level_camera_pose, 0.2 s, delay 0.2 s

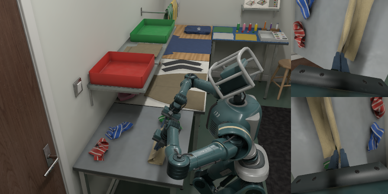R 87 999 1334, -47 88 -7, -87 -45 21, 8. L 37 998 1136, -38 88 27, 87 44 -21, 2. Base. Camera 1095, -1 51 86, 100 3 0
R522750583453588493413455521008 L509750534462588527587544479002 B500500500

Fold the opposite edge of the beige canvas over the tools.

R528754582452587493414454521007 L515754532460587527586546480003
